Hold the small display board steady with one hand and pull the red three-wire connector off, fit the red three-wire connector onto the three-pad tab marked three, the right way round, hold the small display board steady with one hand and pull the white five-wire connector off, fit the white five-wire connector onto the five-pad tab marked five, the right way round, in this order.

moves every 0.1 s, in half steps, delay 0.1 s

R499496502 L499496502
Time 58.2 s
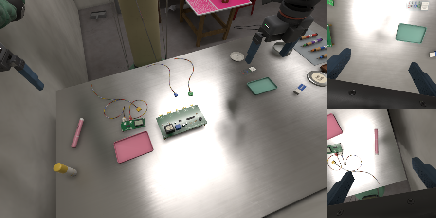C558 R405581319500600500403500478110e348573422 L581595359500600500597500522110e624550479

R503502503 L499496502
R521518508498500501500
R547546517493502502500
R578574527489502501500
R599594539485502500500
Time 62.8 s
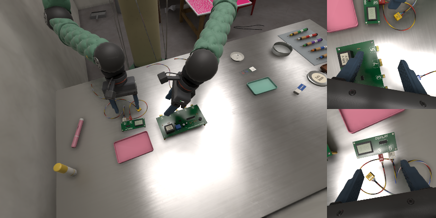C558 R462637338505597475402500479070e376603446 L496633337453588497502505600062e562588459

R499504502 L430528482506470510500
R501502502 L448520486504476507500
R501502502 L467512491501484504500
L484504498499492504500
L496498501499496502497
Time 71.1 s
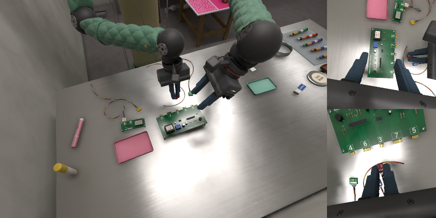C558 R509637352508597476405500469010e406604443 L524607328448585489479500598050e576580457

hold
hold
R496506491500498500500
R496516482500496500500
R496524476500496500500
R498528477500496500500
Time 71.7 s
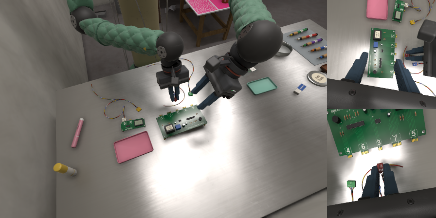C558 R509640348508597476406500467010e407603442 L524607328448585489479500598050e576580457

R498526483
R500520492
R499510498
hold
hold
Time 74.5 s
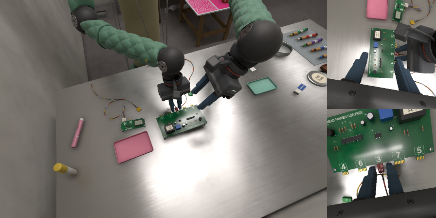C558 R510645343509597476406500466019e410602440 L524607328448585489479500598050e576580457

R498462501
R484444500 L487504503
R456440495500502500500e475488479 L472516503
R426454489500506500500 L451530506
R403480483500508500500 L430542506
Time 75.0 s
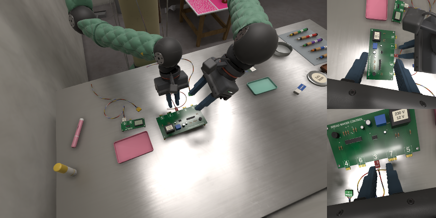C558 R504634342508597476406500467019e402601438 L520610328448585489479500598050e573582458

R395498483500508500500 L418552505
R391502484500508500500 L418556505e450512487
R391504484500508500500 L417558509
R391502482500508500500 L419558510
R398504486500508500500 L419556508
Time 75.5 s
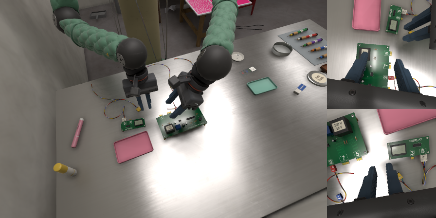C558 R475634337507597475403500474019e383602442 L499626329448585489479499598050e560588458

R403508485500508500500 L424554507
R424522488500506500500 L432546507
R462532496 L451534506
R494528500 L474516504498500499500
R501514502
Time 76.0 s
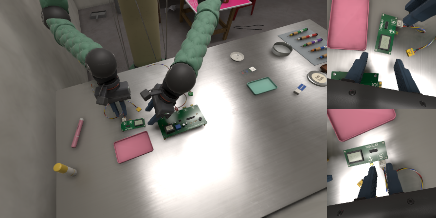C558 R456641333506597475402501479019e374602446 L480639330448585489479500598050e550591457

hold
hold
L501496502
hold
hold
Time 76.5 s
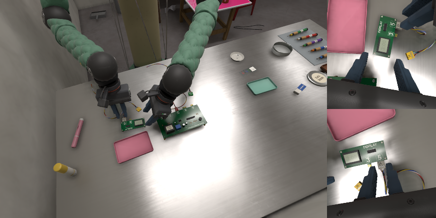C558 R456641334506597475402501479019e374602446 L480639330448585489479500598050e549591457

R503496503
R507496504
hold
hold
hold
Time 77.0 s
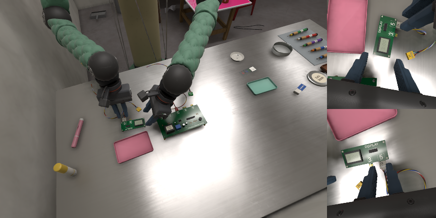C558 R457641334506597475402500479019e374602446 L480639330448585489479500598050e549591457

R499502502 L485506500
R497508503 L469516498
R497510503 L466524497
R499510504 L474526497
R501508502 L485524500
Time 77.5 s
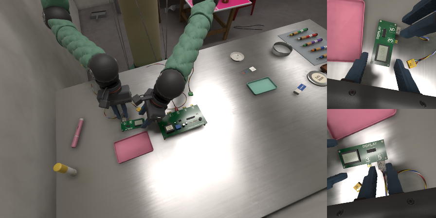C558 R456644334506597475402501479019e374603447 L474645329448585489479500598050e544591456

R501506502 L493520502e486490484
L499508502
R501498502 L501500502
hold
hold
hold
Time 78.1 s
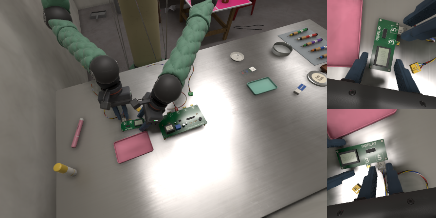C558 R456645334506597475402501479019e374603447 L473648329448585489479500598050e543591455

hold
L501496502500500500478
hold
hold
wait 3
R501504502
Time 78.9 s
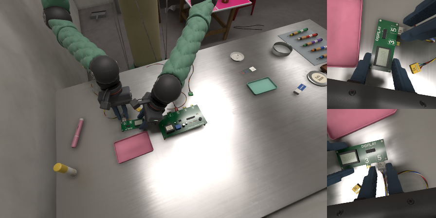C558 R456645334506597475402501479019e374603447 L473648329448585489479500598039e543591455

R501512502e505496489
R501514502e505496489
R499512502500498500500e508498492
hold
R501500502
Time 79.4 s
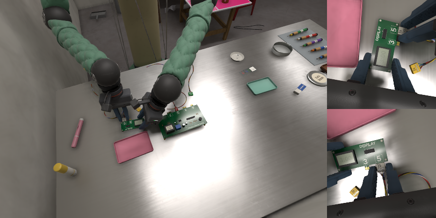C558 R456649334506597475402501478019e374603447 L473648329448585489479500598039e543591455

hold
R501498502499500502482
hold
R501496502
hold
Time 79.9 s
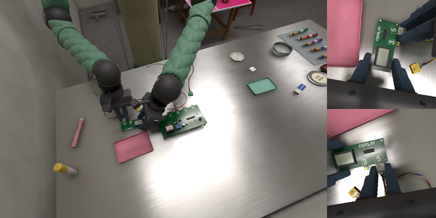C558 R456649334505597475402500478015e374603447 L473648329448585489479500598039e543591455

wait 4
R499496502
hold
hold
hold
R500496508
R499496512
R497496518
R496496522500500500500
R495496526
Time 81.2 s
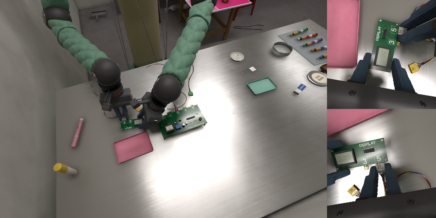C558 R456649336506596474402500478015e372604449 L473648330447585491481499598039e543591455

R495494526 L505496497498496499510
R498486516 L501496502500498500506
R500476508
R500470506
R500468506
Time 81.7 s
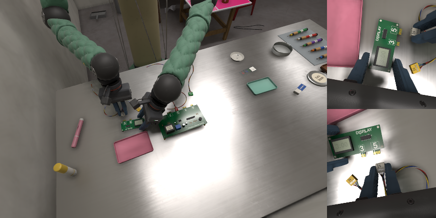C558 R455646340506597475402500478015e370604451 L473648329448585489479500598045e543591455

R501468504
R502466507 L503494503
R508462508 L510478503
R516460508500498500500 L517458505
R543468511500496500500 L530438504
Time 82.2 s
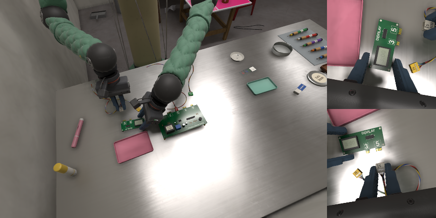C558 R456637341506597475402500478015e370603449 L474645329448585489479500598045e545591456

R569480512500494500500 L546428500500500500505
R590494511502490501500 L563434488
R597502509500490500500 L579452475
R599506510500490500500 L585464467
R595510509500490500500 L584468464e524456463
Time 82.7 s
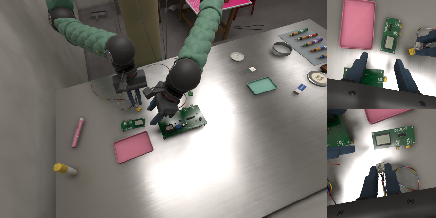C558 R479635344508597476405500470015e385604444 L492629324448585489479500598050e555586453

R573522505500492500500 L584472464e524454463
R550536499 L577474467
R527538493498498499500 L558480476
R511532490 L539484485
R502516492 L518492494
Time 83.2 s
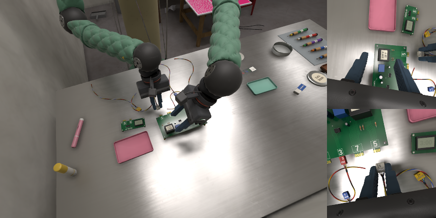C558 R492643343508597476406500466015e395603443 L509624316448585489479500598050e561578448

R502502494 L504494499
R502496494
R501498496 L499496502
R501498496
hold
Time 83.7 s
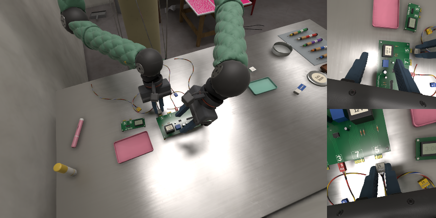C558 R492645341509597476406500466015e397603442 L511624316448585489479500598050e562578448

R500496500
hold
L499496502
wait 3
R498498501 L498496501
hold
hold
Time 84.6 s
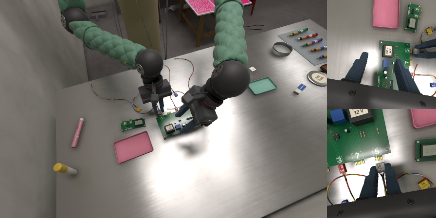C558 R492645340509597476406500466015e397603441 L511624316448585489479500598050e561578448

hold
R501496498
R501496496500498500500
R502496494
R502496492
R503496490
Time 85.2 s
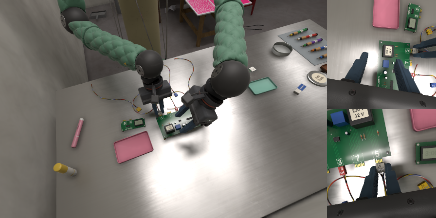C558 R493645339509597476406500465015e397602440 L511624316448585489479500598050e561578448

R503496490
R503496488
R504496486 L498498501
R503496488
hold
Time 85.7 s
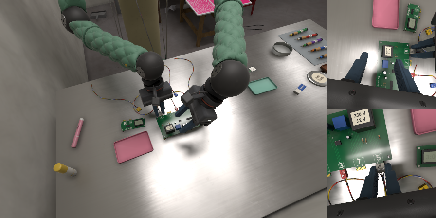C558 R494645337509597477406500465015e399601439 L511624316448585489479500598050e561578447

hold
hold
R499496498
R498496501
hold
hold
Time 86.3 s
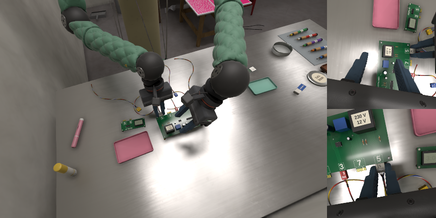C558 R494645337509597476406500465015e398602439 L511624316448585489479500598050e561578447

hold
R498496501500500500510 L499496504
R498496501500500500508
L499496502
hold
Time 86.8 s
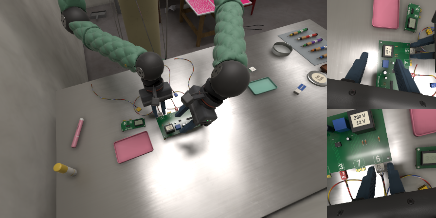C558 R493645337509597476406500465023e398602439 L511624316448585489479500598050e561578448

R499486502
R499468502
R501448498500500500522e506484477
R503432495e508480469
R504432493500500500538e513480468
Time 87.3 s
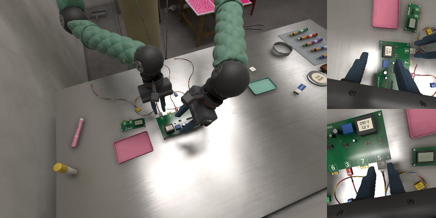C558 R494635336509597476406500465031e398600436 L511624316448585489479500598050e561578448

R504444491
R502466494
R500484500
hold
hold
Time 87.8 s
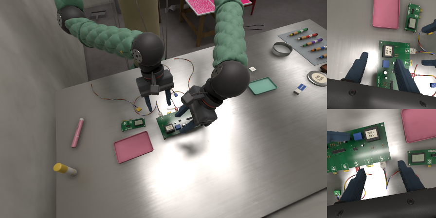C558 R494628335509597477406500465061e398598434 L511624316448585489479500598050e561578448

hold
hold
hold
hold
hold
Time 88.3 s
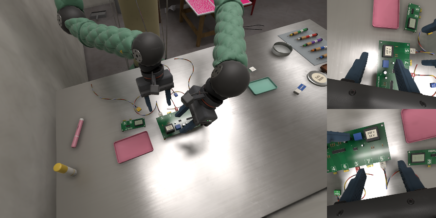C558 R494628335509597476406500465061e398598434 L511624316448585489479500598050e561578448

hold
hold
hold
hold
hold
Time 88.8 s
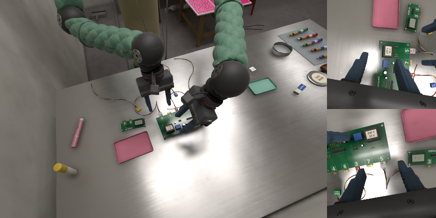C558 R494628335509597476406500465061e398598434 L511624316448585489479500598050e561578448

done
